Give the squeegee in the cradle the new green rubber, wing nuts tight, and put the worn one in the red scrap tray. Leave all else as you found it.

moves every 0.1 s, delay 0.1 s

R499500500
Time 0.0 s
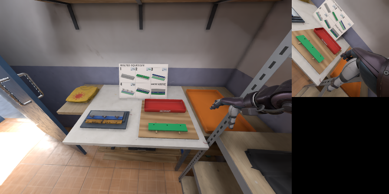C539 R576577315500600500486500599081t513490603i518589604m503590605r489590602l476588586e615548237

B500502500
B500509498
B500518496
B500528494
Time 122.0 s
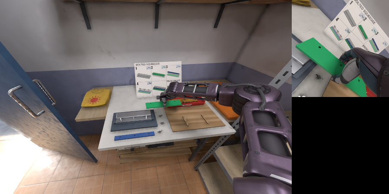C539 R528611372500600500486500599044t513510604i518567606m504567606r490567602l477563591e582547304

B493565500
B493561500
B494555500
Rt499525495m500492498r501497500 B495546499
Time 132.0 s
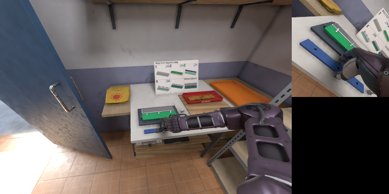C539 R526635339500600500487500599023t513521605i520557606m505557606r491534556l482533550e587561298

Rt500511497i499495498m500495498r500500499l500500499
Rt501521493i499490497m499491496r500500497l501500498
Rt502526490i498487496m499488495
R499499499l501500498
R499496499m500488495r500500498l501500498
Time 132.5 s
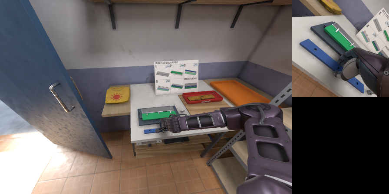C539 R526635339500600499487501599019t513524604i520556605m505556605r492534553l482533548e587561298

R499484504t503524491i499487496r500500498
R498468514r500500498l500500498
R496460526e496474503
R494466538500501500500r500500498l500500498e488476509
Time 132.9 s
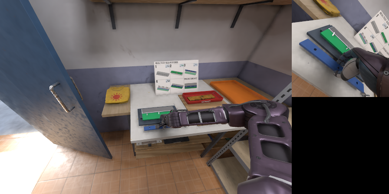C539 R526628342501600499487501599019t513524604i520555605m506556605r492534551l482533546e587558297

R494477536e487484509
R496489521e491495506
R498496506501500500500r500501498l500501499e498497501
R500498499e500499500
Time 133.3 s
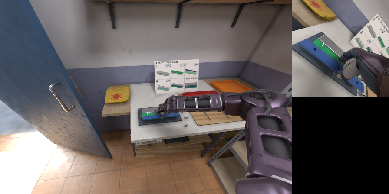C539 R524620353501600499488501599019t513524604i520555605m506556605r492534549l482533545e583551300

hold
hold
R497498512r500501499l500501499
R496496525501501500500
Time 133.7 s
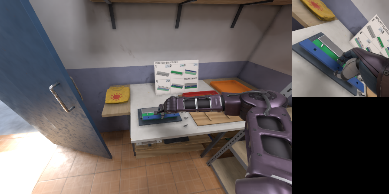C539 R524620353500600500488500599019t513524604i520555605m506556605r492535548l482534544e583551301

R494500533
R494506530501502500500
R496509519
R499508507
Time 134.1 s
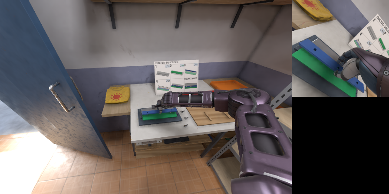C539 R523621365500600500490500599019t513524604i520555605m506556605r492535547l482535543e577552304

R500507500
R500507498
R499509498
R499510499
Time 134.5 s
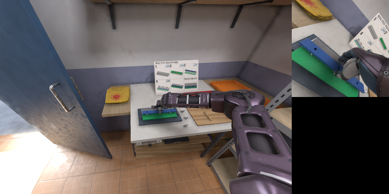C539 R523624366500600501490499599019t513524604i520555605m506556605r492535547l482535543e576554306

R499504500
hold
hold
hold
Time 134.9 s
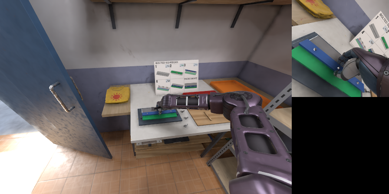C539 R523626366500600501490499599019t513523604i520555605m506556605r492535547l482535543e576555306

Rt503521493i498489497m499489496r500501500
Rt501509498i499495499m500495499
Rt500499500i500501500m500501500r500499500
Rt500497500i500503500m500503500r500499500
Rt500496500i500505500m500505500
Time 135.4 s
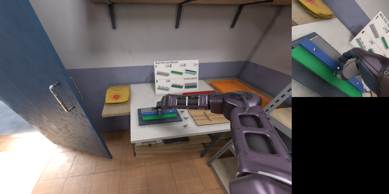C539 R523626366500600501490499599021t513522605i520556605m506556605r492536547l482535543e576555306

Rt500494500i500507500m500506500r500500502l500499502
Rt500496500i500504500m500504500r500499503l501498503
Rl500498504
Rr500499505
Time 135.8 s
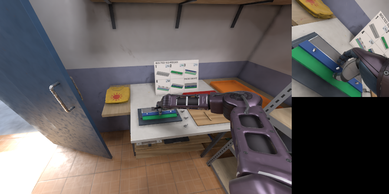C539 R523626366500600501490499599033t513517605i520562605m506562605r492535549l482534545e576555306

R499494499
R499486499l501500501e501489499
R499480499r500500502l501500503
R500480498l500500502
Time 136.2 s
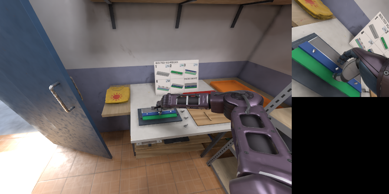C539 R523624366500600501490499599033t513516604i520562605m506562605r492534554l482533547e576554305

R508483494500499499500
R518486490500497500500l500500501
R531489484500496500500
R540494478499496500500
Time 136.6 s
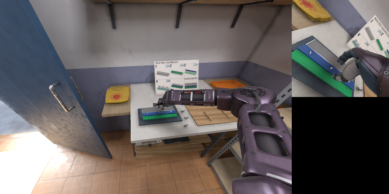C539 R526617364501600501488499599033t513516604i520562605m506562605r492534555l482533549e580549303

R545499475499497500500
R546503475499497500500e538503464
R545507476500496500500e534502463
R545510476500496500500e532506461
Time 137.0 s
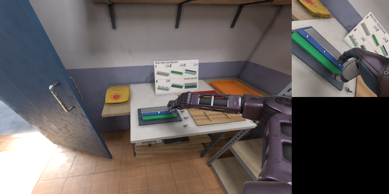C539 R542616356500600500484500599033t513516604i520562605m506562605r492534555l482533550e594550291

R543516476499496500500e528516463
R541521478499497500500
R531524483499497500500
R518523489500497500500
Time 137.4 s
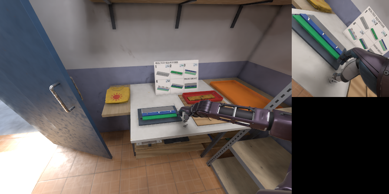C539 R559622347500600500478500598033t513516604i520562605m506562605r492534555l482533550e605555276

R507516495
R502508498500499499500
hold
hold
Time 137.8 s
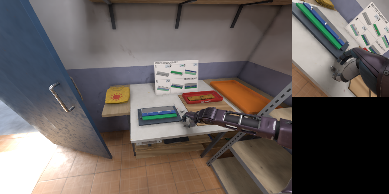C539 R564629344500600500476500597033t513516604i520562605m506562605r492534555l482533550e607557273

hold
hold
hold
R499499501
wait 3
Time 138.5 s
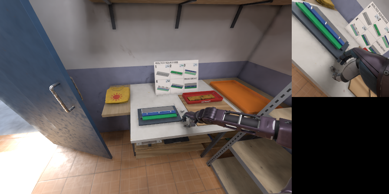C539 R564629345501600500475500597033t513516604i520562605m506562605r492534555l482533550e607557273

R499506499500498500500t500504500i500496500m500496500
R499513499500496500500i500498500m500498500
R499516499t501512498i499494499m500494499r500500499l500500498
R499513500t500504499i500497499m500497499r499500500l501500500
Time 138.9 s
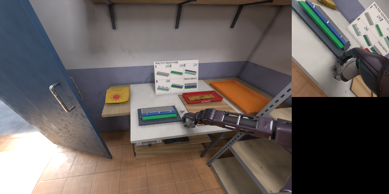C539 R564632345501600500472500596028t513520604i520560605m506560605r492534555l482533550e607557274

R498508500t501512497i499493499m499493498r500500499l500500499
R499504500t499496501i500501501m500501501r500500501l500500501
Rm500502501
hold
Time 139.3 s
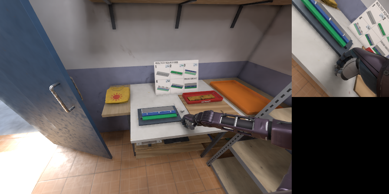C539 R564635345500600500472500596017t513526603i519556605m505556605r492534555l482533550e606559275

R499500499
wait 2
Rt500505500i500494500m500495500
hold
Rt500505500i500493500m500495500
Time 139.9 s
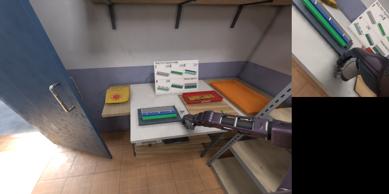C539 R564635345500600500472500596023t512522604i520557606m505557605r492534555l482533550e606559275

Rt500504500i500493499m500495500
Rt500504500i500493499m500495500
Rt500504500i500494500m500495500
Rt500499500i500498500m500494500
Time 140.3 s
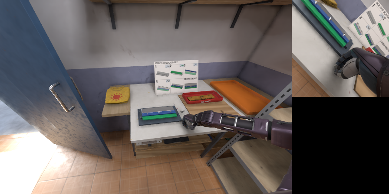C539 R564635345500600500472500596009t512527604i520548605m505551605r492534555l482533550e606559275

Rt501504499m500498499
Rt501511497i499497498m500496498r500500498l500500498
Rt502516495i499495498m499496497l501500498
R499498499t501512496i499496498r500500497
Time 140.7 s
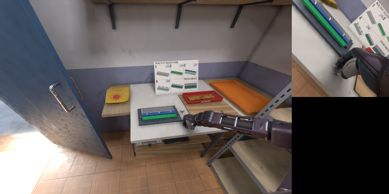C539 R564635345500600500472500596007t513528605i520547605m506549606r492534555l482533550e606559275

R499494499t501511496i499494498m500494497l501501498
R496486501500502500500t501510497r500500498
R490475503500507500500r500500498l500500498
R478469506500510500500
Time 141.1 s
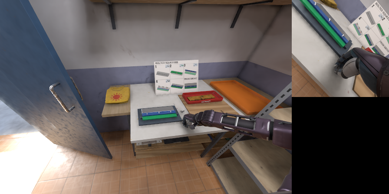C539 R564633345500600500473500596006t513529604i520547605m506549605r492534552l483533547e606558275

R464469510500512500500t501512496r500500498l500500498
R453474514500512500500t501513496i498494498m499493497r500500498e478489533
R447480516500512500500t502515495i498493498m499492497r500500498l500500498e471488540
R445485516500512500500t502516494i498492497m499492496r500501498l500501498e462490544
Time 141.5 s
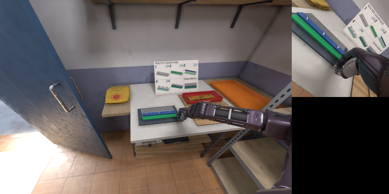C539 R552622349500600500488500599006t512529604i520546605m506549605r492533550l482533545e602555282

R444490516500512500500
R444493517500512500500
R443496517501512500500t502515495r499501499l500501499
R442499516501512500500
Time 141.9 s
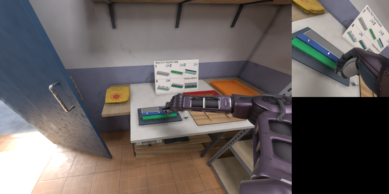C539 R531617355500600499504501600005t512530604i520546605m505549605r492534548l482534543e586551298

R442502516500512500500e440500531
R449505514500513500500e440495525
R462509510501513499500e449494517
R477509505501510499500e464498510
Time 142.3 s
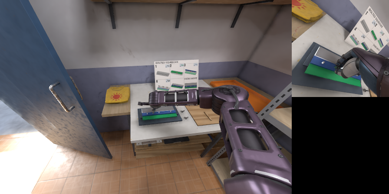C539 R510618362500600499520501598005t512529604i520546605m505549605r491535547l482535543e564552311

R490504502
R497501500
hold
hold
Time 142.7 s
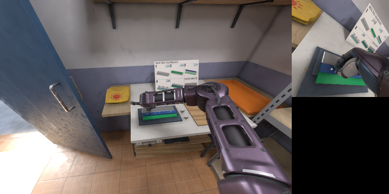C539 R504620364500600500529500596005t512529604i520546605m505549605r491535547l482535543e555551313

R494501499500508500500e488498502
R491502498500514500500e476495504
R491502499500512500500e478493503
R496502499e489494501
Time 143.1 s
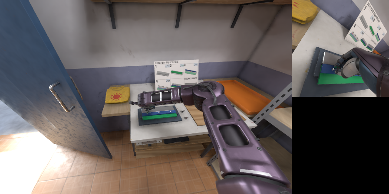C539 R502621363500600500538500593005t512529604i520546605m505549605r491535547l482535543e550550314

R500502499e496495500
R500503499e496496500
R499503499
R499504499
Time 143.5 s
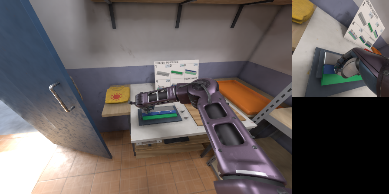C539 R502622363500600499542501591005t512529604i520546605m505549605r491535547l482535543e547548314

R499503499
R499502499
hold
hold
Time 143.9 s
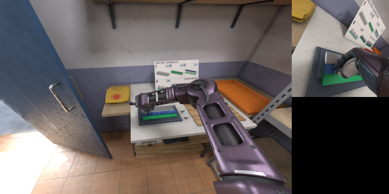C539 R502624364500600499542501591005t512529604i520546605m505548605r491535547l482535543e546549314

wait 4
R500499498
hold
hold
Rt502512496i499494498m500495498r500501500
Rt501504499i499498499m500498499
Rt500499500i500501500m500501500r500499500
Rt500497500i500503500m500503500r500499500
